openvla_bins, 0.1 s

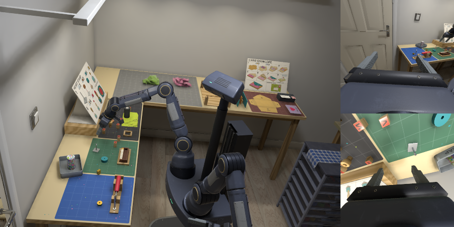R -435 101 1939, -48 70 53, -23 48 -85, 80. L 71 469 1217, -97 -17 18, 24 -45 86, 110. Base. Camera 1285, 12 -84 -53

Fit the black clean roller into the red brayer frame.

135 120 144 126 136 132 184 128 128 128 128 128 128 255 128 128 128
